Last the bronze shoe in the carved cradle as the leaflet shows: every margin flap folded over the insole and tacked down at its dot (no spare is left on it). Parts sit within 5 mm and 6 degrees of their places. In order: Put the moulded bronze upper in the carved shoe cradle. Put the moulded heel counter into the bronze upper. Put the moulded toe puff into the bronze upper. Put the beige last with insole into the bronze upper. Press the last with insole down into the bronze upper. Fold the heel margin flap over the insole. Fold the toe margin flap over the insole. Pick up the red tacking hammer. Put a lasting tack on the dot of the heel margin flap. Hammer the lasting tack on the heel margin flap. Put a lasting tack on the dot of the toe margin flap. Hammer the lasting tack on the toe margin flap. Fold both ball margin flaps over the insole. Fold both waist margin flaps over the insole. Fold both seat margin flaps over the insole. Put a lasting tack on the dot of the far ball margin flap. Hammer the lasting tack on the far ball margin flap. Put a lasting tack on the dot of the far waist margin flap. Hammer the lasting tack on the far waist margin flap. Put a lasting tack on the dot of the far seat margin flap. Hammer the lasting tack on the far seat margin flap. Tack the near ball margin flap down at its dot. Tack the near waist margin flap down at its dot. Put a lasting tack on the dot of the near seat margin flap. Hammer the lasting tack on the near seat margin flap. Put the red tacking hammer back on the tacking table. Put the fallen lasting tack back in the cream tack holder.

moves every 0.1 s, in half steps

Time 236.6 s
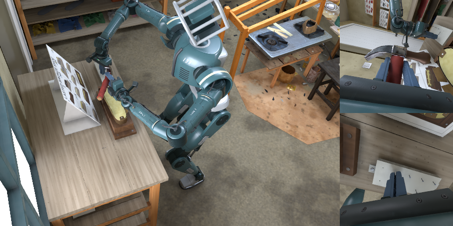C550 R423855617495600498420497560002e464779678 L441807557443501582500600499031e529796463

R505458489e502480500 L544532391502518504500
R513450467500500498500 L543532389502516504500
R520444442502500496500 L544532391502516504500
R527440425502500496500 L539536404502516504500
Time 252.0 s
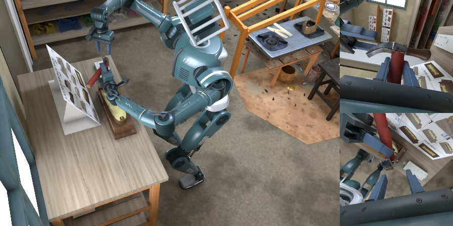C550 R436786580502600498406502534046e459750650 L432801571461497592495600501031e513790476

R507524487
R502516500
hold
R500500500
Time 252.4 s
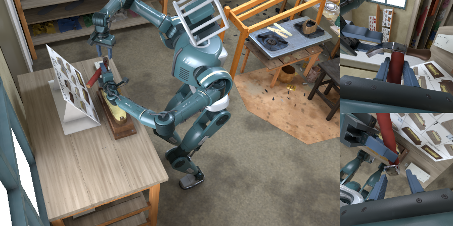C550 R437789579502600497406502534046e458751650 L433801571461497592495600501031e513790476

hold
R500502500500502500500
R502508500500502502500
R504518500500504502500
R506530501502506504500
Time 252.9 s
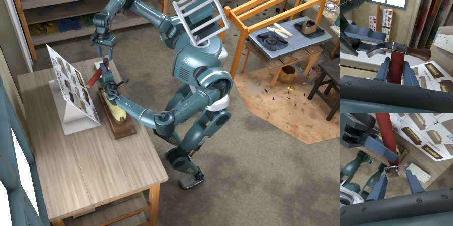C550 R437792579501600497406502535046e458751650 L433801571461497592495600501031e513790476

R506540501503508506500
R504540500500508504500
R502536500
R502526500
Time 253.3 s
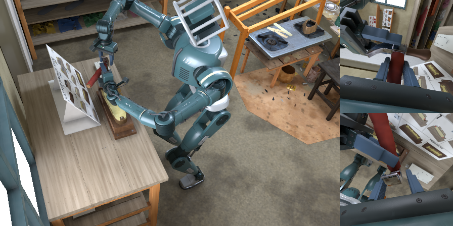C550 R438800579498600498408499540046e457754652 L432801571461497592495600501031e513790476

R500516500
R500508500
hold
hold
R502498500500500500460
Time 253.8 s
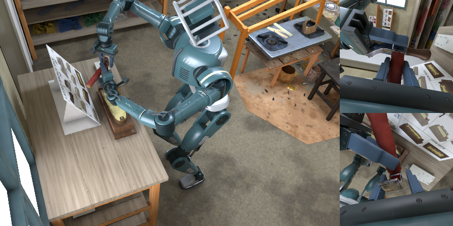C550 R438802579498600498408499540046e457755652 L432801571461497592495600501031e513790476

R502498500500500500460
R500500500500500500460
R500500500500500500463
hold
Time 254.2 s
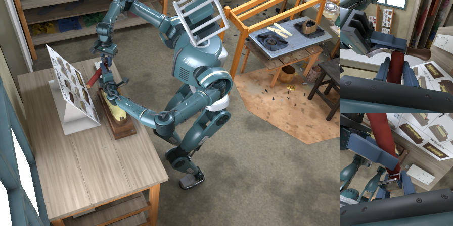C550 R438802579498600498408499540025e457755652 L433801571461497592495600501031e513790476

hold
hold
hold
L498500500500498500510
L498500500500498500508
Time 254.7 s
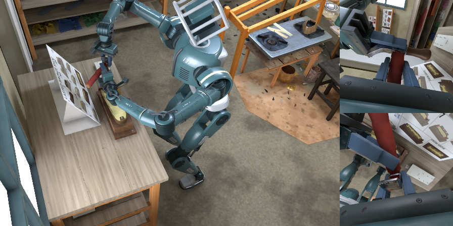C550 R438802579498600498408499540025e457755652 L432801571461497592495600501036e513790476

hold
hold
L502500500
hold
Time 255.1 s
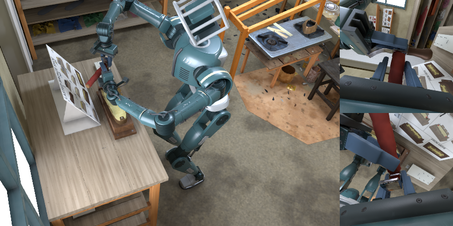C550 R438803579498600499408499540025e456755652 L433801571461497592495600501039e513790476

L502500502
L505500506500502496500
L507500507499504494500
L507500507499504494500
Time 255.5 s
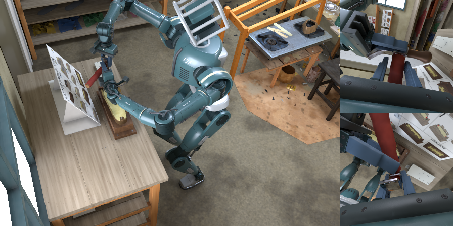C550 R438803579498600499408499540025e456755652 L433801572462498593498600501039e513789476

L507502505497502494500
L504500504
hold
hold
L498500500500500500461
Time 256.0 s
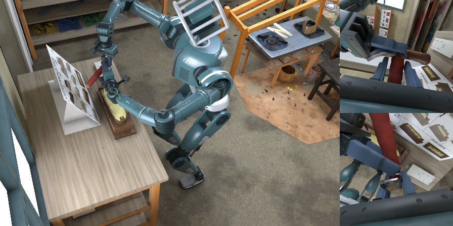C550 R438803579498600499408499540025e457755652 L434801572463500593500600500039e513787476

hold
L500500500
hold
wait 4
L500496500
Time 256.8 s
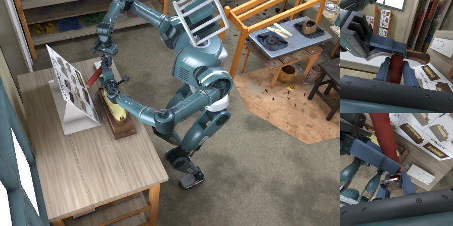C550 R438802579498600498408499540025e457755652 L434801572463500593500600499031e512787476

hold
hold
hold
R500500500500500500521
hold
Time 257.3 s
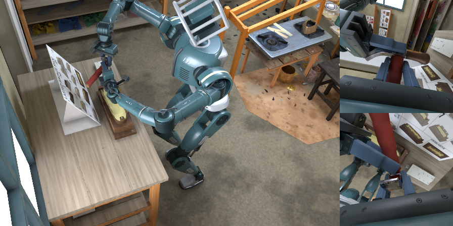C550 R438802579498600498408499540029e457755652 L434801572463501593500600499031e512787476

hold
hold
hold
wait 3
R500492500
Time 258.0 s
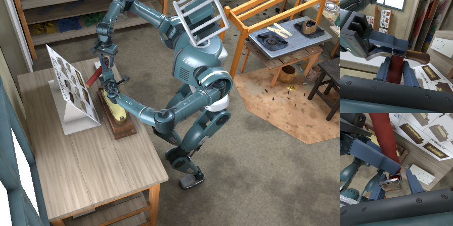C550 R438802579498600498408499540046e457755652 L434801572463500593500600500031e512787476

R502476502
R502454502 L502498500
R502434500
R500428504500494500540e513468493
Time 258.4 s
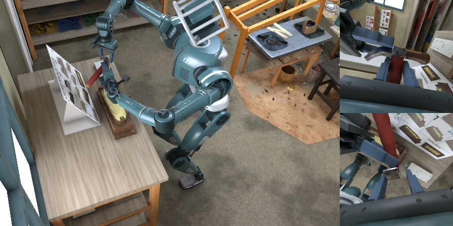C550 R438793579498600498408499540046e458752651 L434801572463500593500600499031e513787476

R497440512502484500540
R492460523502470500540
R487480529502456500540
R483492536502448500540
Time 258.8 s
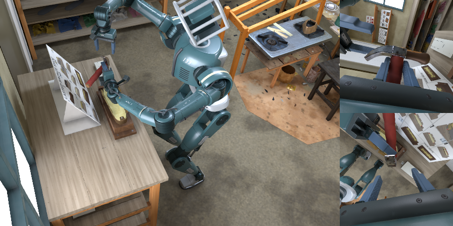C550 R436783583498600499402498519077e459749652 L434801572463500593500600500031e513787476

R484498538502446498500
R484498540502446498500
R484500538502446500500e511500525
R484514538500452500500e513498529
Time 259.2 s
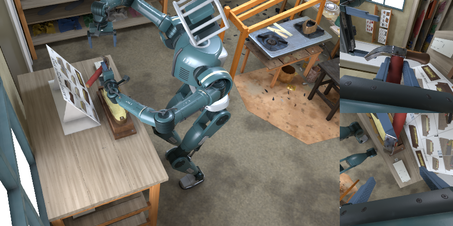C550 R433783592499600500403499477108e460752658 L434801572463500593500600499031e513787476

R482536540500466500500
R480564542502480500500
R478588542
R478598544
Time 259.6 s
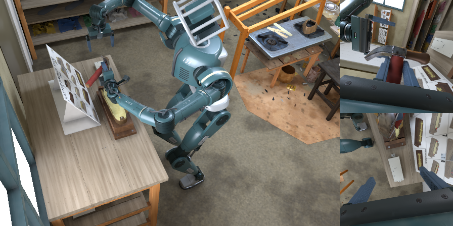C550 R428796601499600500408500460108e461758666 L434801572463500593500600499031e513787476

R476600545
R476600543e510540537
R478600542e509544533
R481586536498500500500e506538523
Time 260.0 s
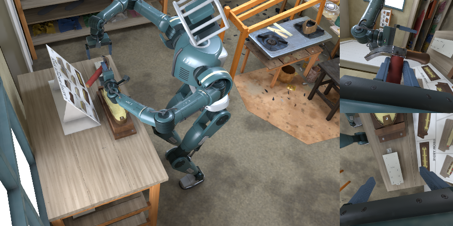C550 R423819611499600501408500461108e462769674 L434801572463500593500600499031e513787476

R487562527e506524516
R492534517500500500500e503518510 L500498500
R499514506e500508502
hold
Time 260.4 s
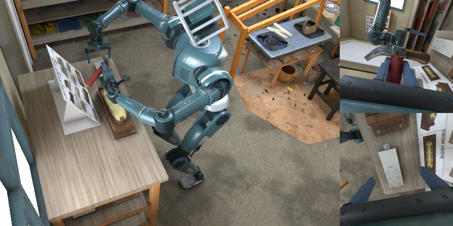C550 R421828615500600500408500461108e463773677 L434801572463500593500600499031e513787476

hold
R500498500
L498502502502500502500
L497508506506496501500
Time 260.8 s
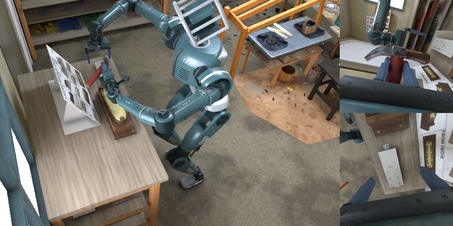C550 R421828615500600500408500461108e463773676 L434801573463500593499600500031e512788476

L497508506506494501500
L498502504
L498578498490500497500
L497722490467500487500
